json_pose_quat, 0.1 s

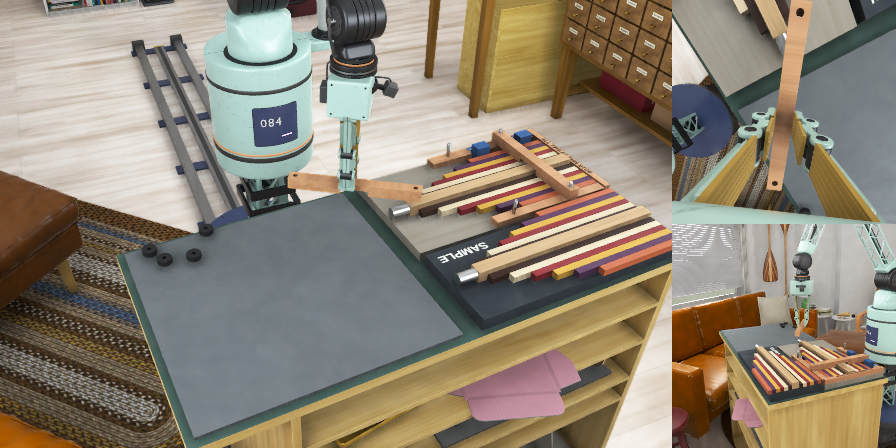R 622 11 123, -1 -3 -100, 86 -51 1, 25. Camera 1735 -456 927, -74 29 -61, 37 93 0
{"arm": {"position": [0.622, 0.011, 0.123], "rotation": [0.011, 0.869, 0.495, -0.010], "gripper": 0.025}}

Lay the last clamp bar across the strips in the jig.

{"arm": {"position": [0.622, 0.065, 0.122], "rotation": [0.002, 0.907, 0.421, -0.007], "gripper": 0.016}}
